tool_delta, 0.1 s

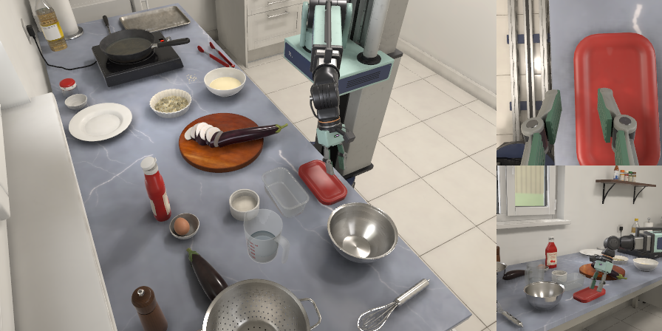R 260 861 852, 20 90 -39, -89 0 -46, 36. Camera 922, -1 71 71, 100 2 0

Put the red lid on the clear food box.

R499500502
